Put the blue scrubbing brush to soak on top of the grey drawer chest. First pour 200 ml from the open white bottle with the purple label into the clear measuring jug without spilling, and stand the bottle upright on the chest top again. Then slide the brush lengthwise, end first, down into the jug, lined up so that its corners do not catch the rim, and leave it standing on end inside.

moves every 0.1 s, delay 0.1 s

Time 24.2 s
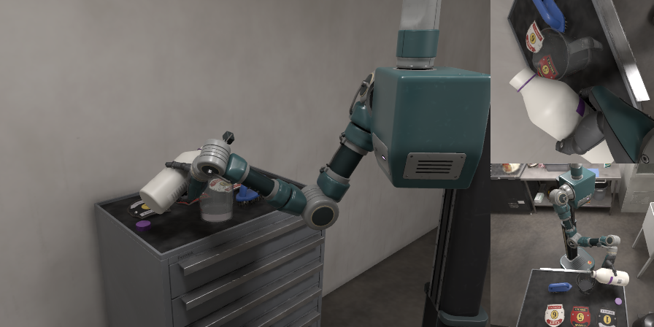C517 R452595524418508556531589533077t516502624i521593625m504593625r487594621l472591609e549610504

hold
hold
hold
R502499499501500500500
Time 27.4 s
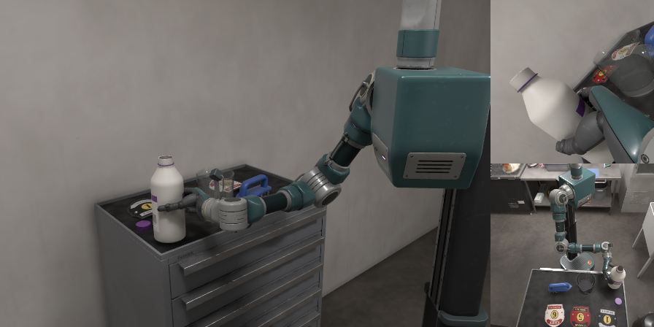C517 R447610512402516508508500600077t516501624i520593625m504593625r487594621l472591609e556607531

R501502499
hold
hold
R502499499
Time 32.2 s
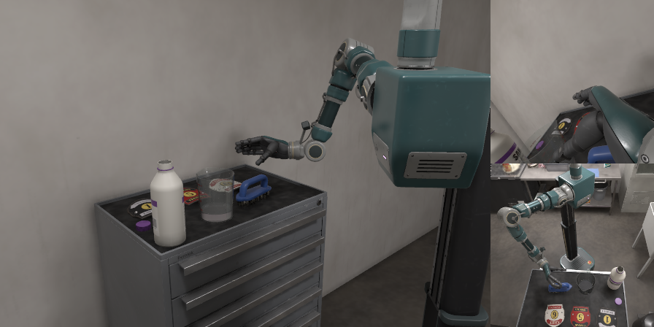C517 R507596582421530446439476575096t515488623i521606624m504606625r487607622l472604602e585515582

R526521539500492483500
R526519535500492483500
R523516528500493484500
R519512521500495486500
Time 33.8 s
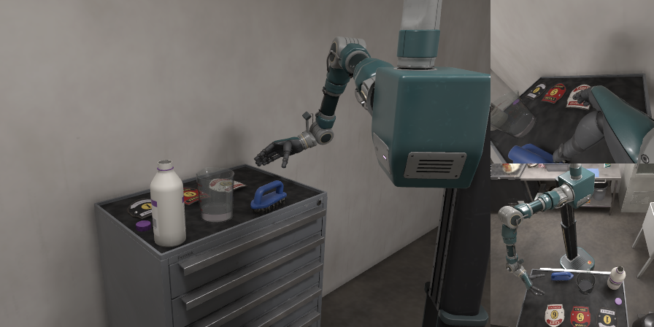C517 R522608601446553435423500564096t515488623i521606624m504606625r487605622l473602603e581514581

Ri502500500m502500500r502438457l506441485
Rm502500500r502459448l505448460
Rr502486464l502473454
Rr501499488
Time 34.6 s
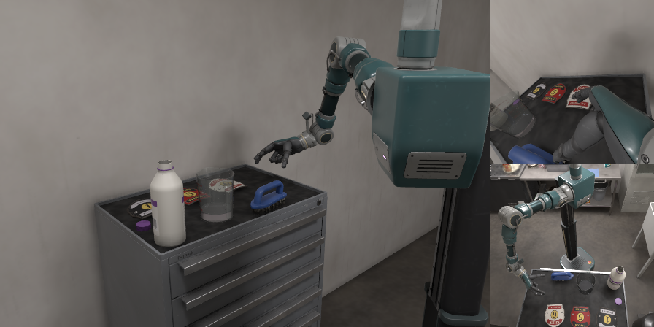C517 R522608601446553435423500564096t515488623i523606624m506606625r490540567l479539560e581514581

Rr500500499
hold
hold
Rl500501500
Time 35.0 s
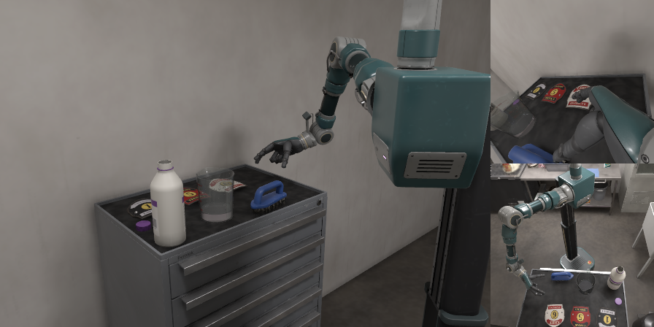C517 R522608601446553435423500564096t515488623i523606624m506606625r490540566l478538560e581514581

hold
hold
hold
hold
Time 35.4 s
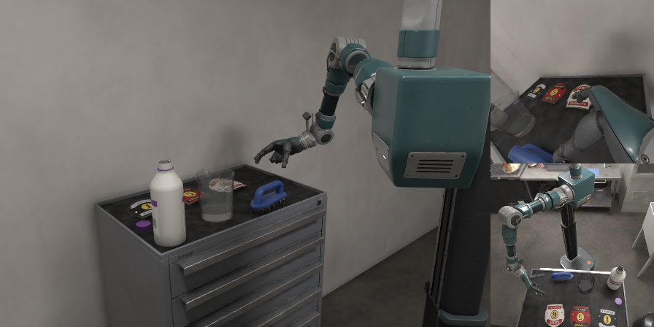C517 R522608601446553435423500564096t515488623i523606624m506606625r490540566l478539560e581514581

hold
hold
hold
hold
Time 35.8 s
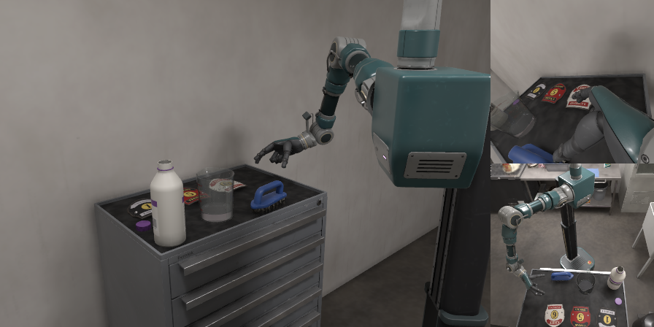C517 R522608601446553435423500564096t515488623i523606624m506606625r490540566l478539560e581514581

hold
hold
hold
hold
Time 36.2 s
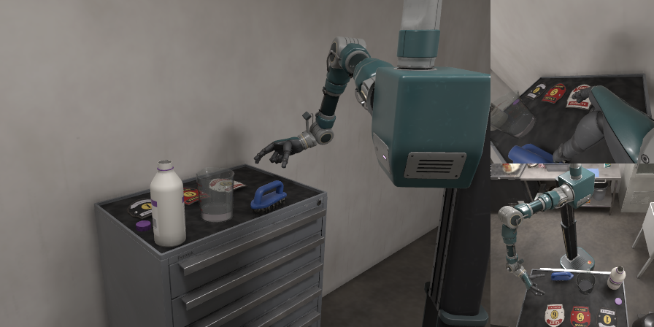C517 R522608601446553435423500564096t515488623i523606624m506606625r490540566l478539560e581514581

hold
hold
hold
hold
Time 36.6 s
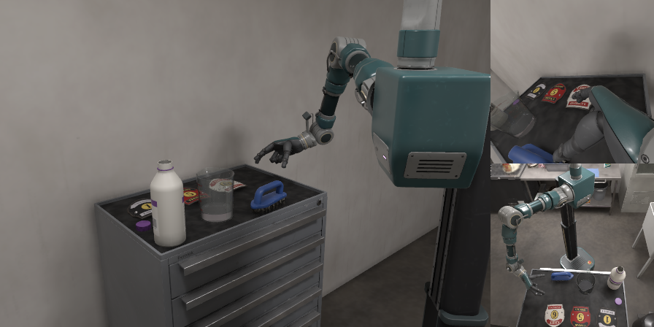C517 R522608601446553435423500564096t515488623i523606624m506606625r490540566l478539560e581514581

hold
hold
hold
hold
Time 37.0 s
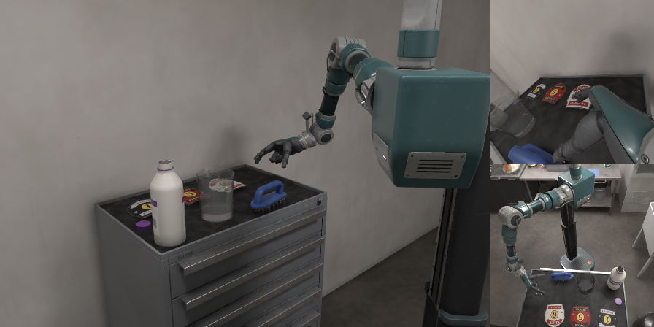C517 R522608601446553435423500564096t515488623i523606624m506606625r490540566l478539560e581514581

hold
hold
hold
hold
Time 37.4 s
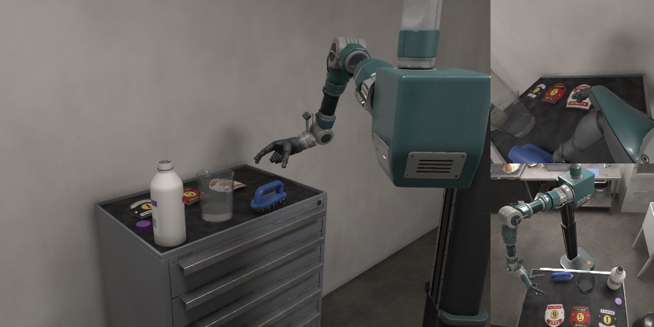C517 R522608601446553435423500564096t515488623i523606624m506606625r490540566l478539560e581514581

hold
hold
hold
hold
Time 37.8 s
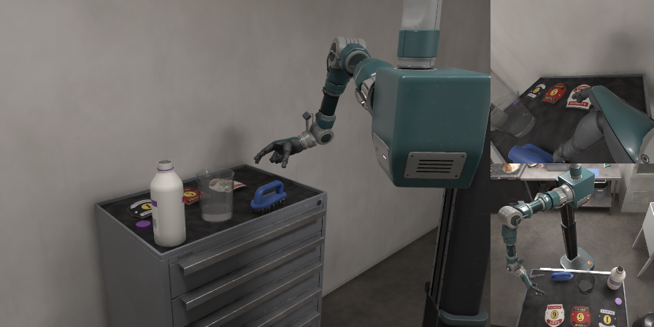C517 R522608601446553435423500564096t515488623i523606624m506606625r490540566l478539560e581514581

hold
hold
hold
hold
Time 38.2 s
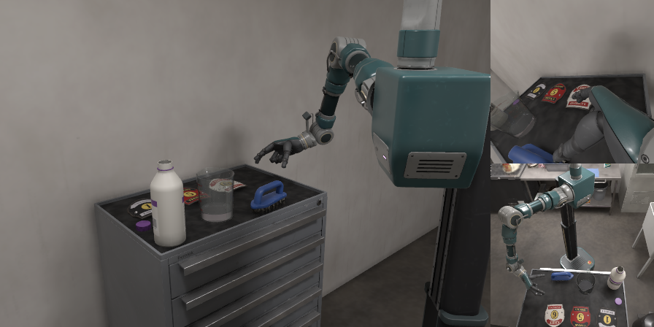C517 R522608601446553435423500564096t515488623i523606624m506606625r490540566l478539560e581514581

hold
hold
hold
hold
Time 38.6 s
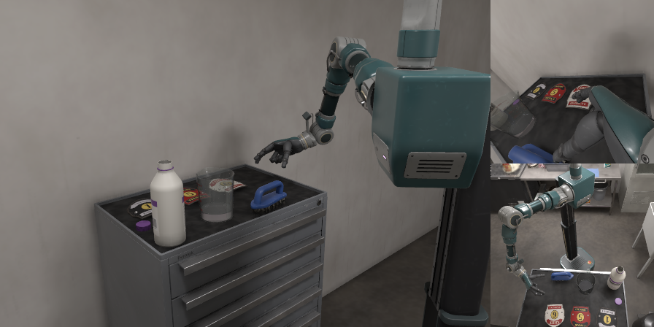C517 R522608601446553435423500564096t515488623i523606624m506606625r490540566l478539560e581514581

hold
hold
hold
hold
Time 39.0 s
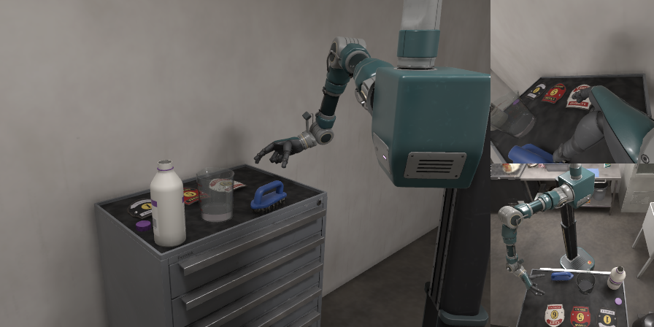C517 R522608601446553435423500564096t515488623i523606624m506606625r490540566l478539560e581514581

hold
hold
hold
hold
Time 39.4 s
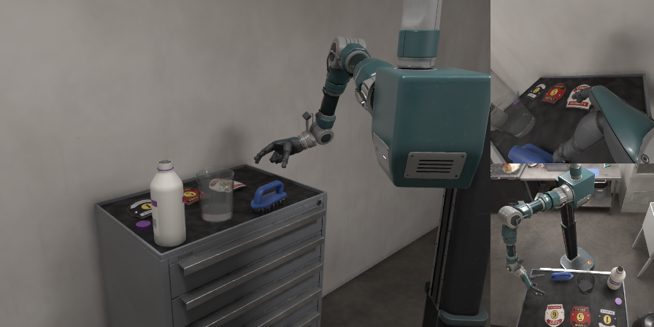C517 R522608601446553435423500564096t515488623i523606624m506606625r490540566l478539560e581514581

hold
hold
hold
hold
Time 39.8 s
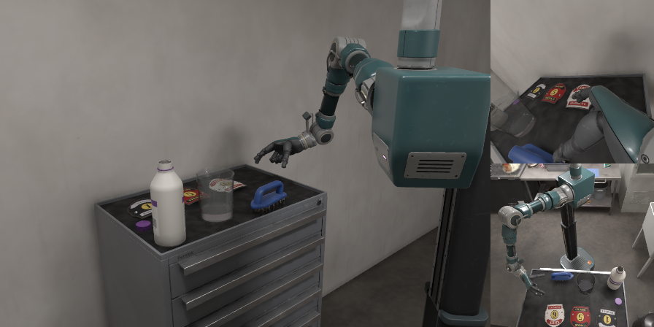C517 R522608601446553435423500564096t515488623i523606624m506606625r490540566l478539560e581514581

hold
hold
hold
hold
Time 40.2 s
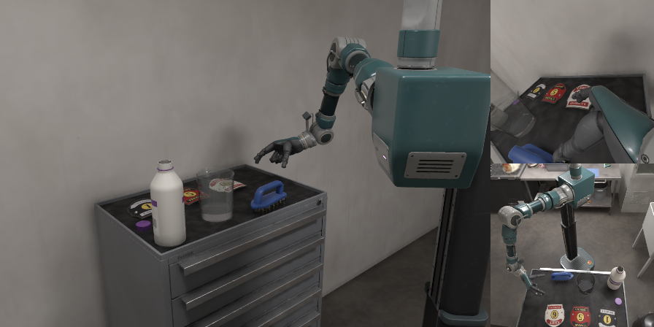C517 R522608601446553435423500564096t515488623i523606624m506606625r490540566l478539560e581514581

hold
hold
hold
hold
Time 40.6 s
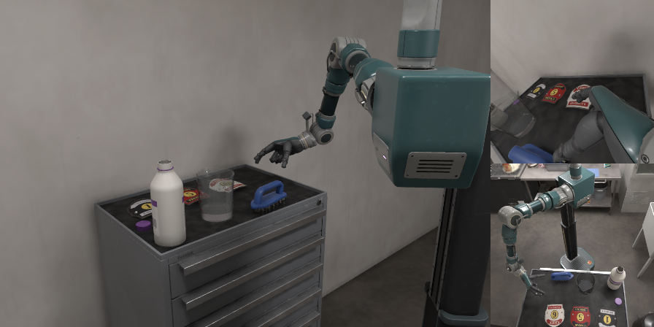C517 R522608601446553435423500564096t515488623i523606624m506606625r490540566l478539560e581514581

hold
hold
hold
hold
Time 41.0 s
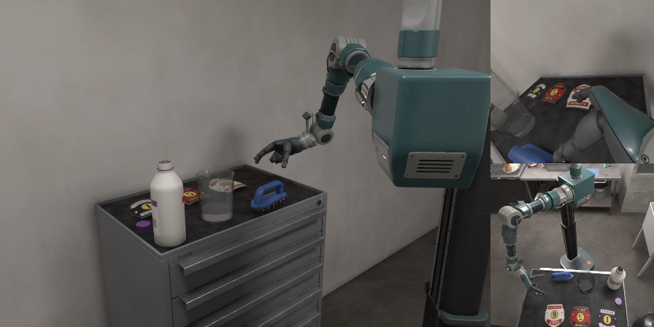C517 R522608601446553435423500564096t515488623i523606624m506606625r490540566l478539560e581514581

R503499495t500511502i500491501m500494500
R506498491t500516502i500486501m500489500
R510497485t500515501i500486501m500488500
R514497478500501500500t500510500i500488500m500488500
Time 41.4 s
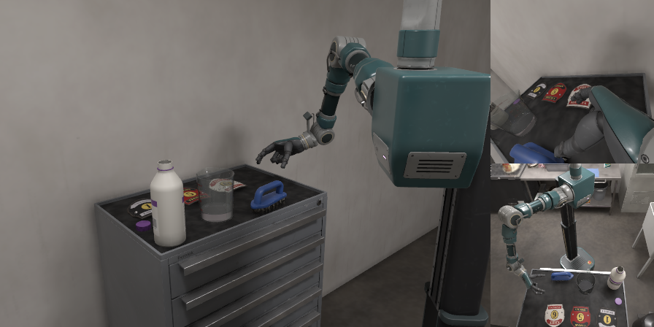C517 R524608599446553435423500564081t515500625i523594625m506598625r490540566l478539560e580512581

R518497473t500509500i500489500m500488500
R520498471t500512500i500489500m500488500
R517501473500500500500t500510500i500496500m500488500
R512504476t500503500i500495500m500495500
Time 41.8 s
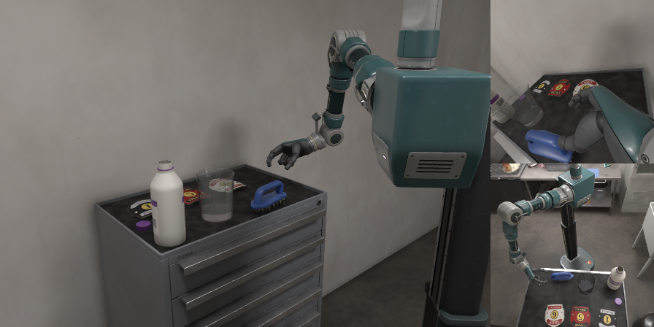C517 R531607587445553436424500565051t515515625i523580626m506581625r490540566l478539560e580508579

R505509482500500500500t500502500m500495500
R500513486t500502499m500498499
R497514490t500513498i500493499m500493498r500500498l501500498
R496514492t500501500i500499500m500499500r499500500l501500500
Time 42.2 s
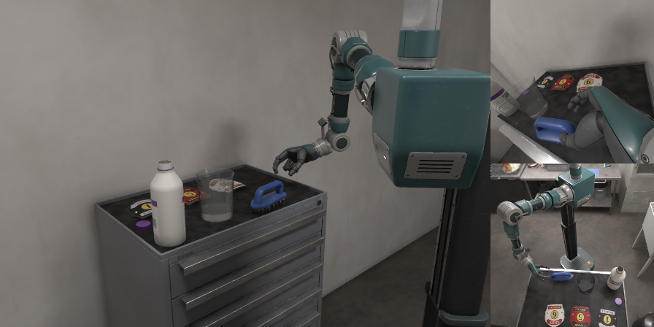C517 R532612581445553436424500565041t515520624i523575625m506576624r490540565l479539559e582511581

R496513493r500500501
R497511494
R498509495
R498509496
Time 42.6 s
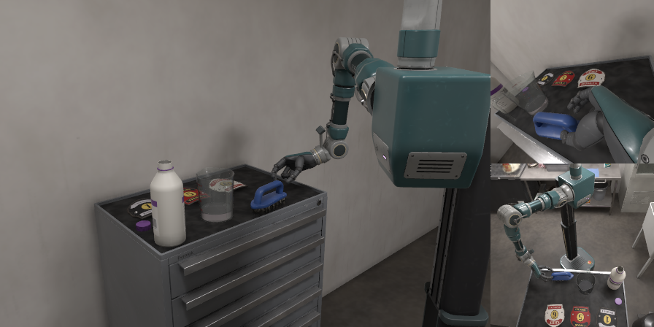C517 R530618579445553436424500565043t515518625i523576626m506576625r490540566l479539559e584516582

R498508496
R498506497
R499504497
R500502498
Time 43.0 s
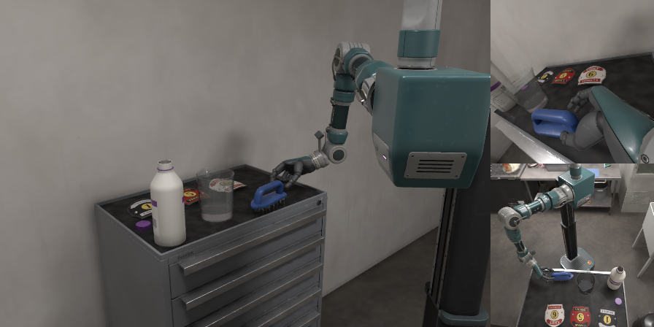C517 R529621578445553436424500565043t515518625i523576626m506576625r490540566l479539559e585519582

hold
hold
Rt500503500i500497500m500497500
Rt500506500i500495500m500495500
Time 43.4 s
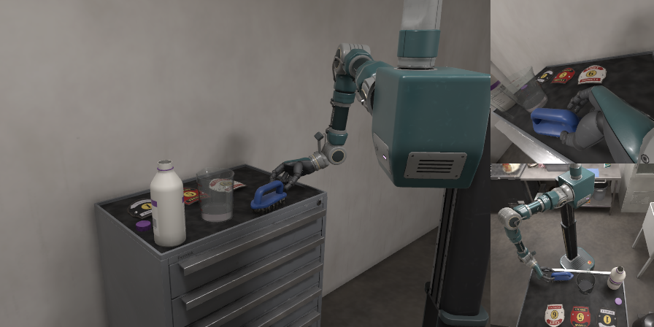C517 R529621578445553436424500565042t515518625i523575626m506575625r490540566l479539559e585519583

Ri500495500m500495500
Rt500505500i500494500m500495500
Rt500505500i500494500m500495500
Rt500505500i500494500m500495500
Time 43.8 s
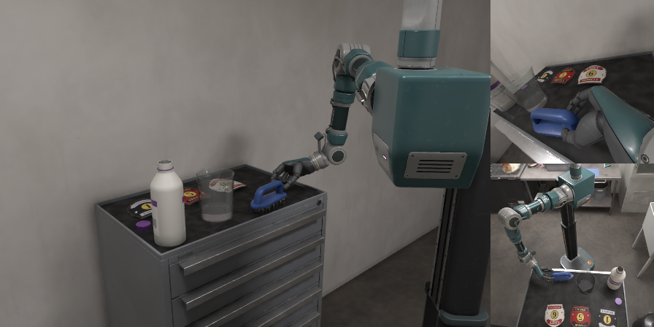C517 R529621578445553436424500565030t515524625i523569626m506570625r490540566l479539559e585519582

Rt500505500i500494500m500495500
Rt500501500i500499500m500495500
Rm500495500
Rt501514496i499492498m500495498r500500499l500500499
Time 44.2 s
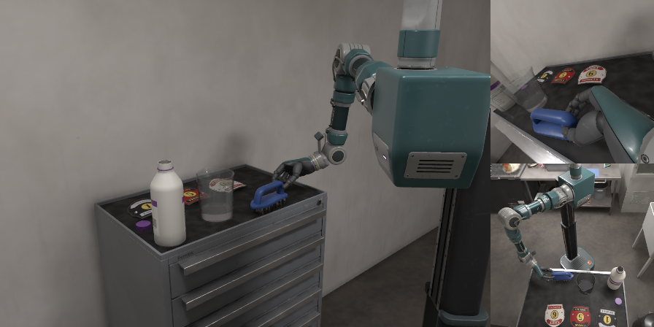C517 R529621578445553436424500565024t515526625i524565626m506564626r490540566l479539559e585519583

Rt502527490i498486495m499491495r500500497l500500497
Rt503536485i498482494m499486493
Rm499485493r500500497l501500497
Ri498482493r500500497l501501498
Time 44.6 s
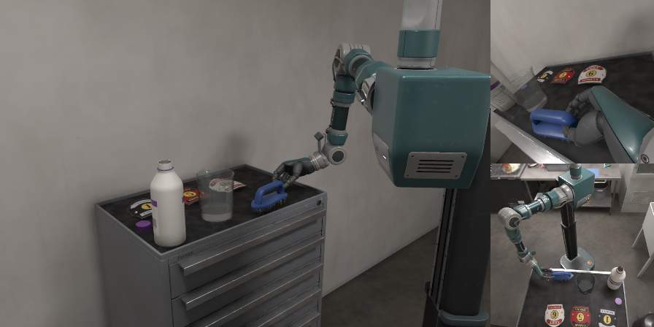C517 R529621578445553436424500565020t515529624i524564626m506564625r490540563l479539557e585519582

Rr500500497l501501498
Rr500500497l500500498
hold
Rr500501497l500500498
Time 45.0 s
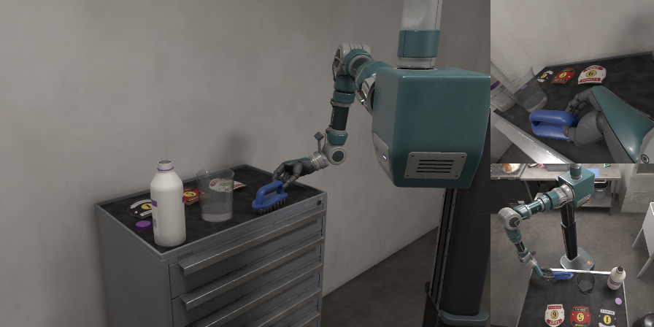C517 R529621578445553436424500565020t515529624i524564625m506564625r491540560l479540554e585519582

R501496499
R501491499
R500483498t505533487r499501498l500501499
R500476498e490481495
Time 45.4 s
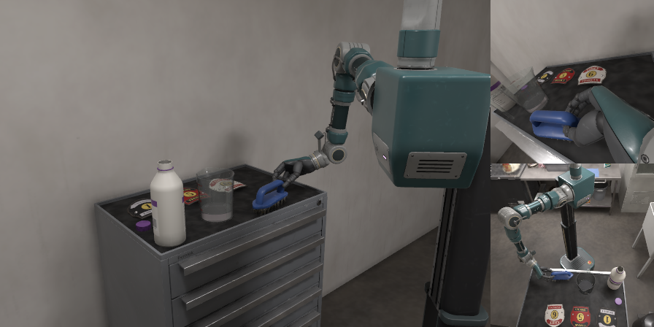C517 R530618578445553436424501565020t514529624i524564625m506564625r490541557l479540552e584515582

R500472498e488477493
R500474499t505533486r500501499l500501499e490479493
R500480499
R501487499
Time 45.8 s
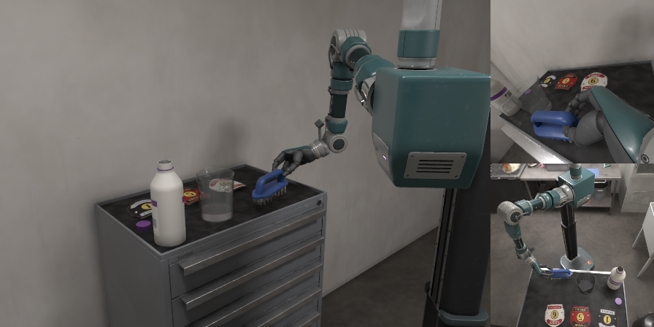C517 R529607578445554436424500565020t515529624i524564625m506564625r490542556l478542551e579505579

hold
R501497499
hold
hold
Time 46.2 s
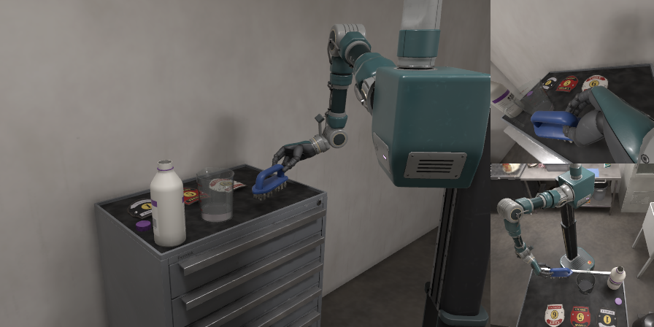C517 R529606578445553436424500565020t515529624i524564625m506564625r490542556l478542551e579504578

R500498497501500500500
R498495496503499498500
R496490494505498496500
R494486491508497494500
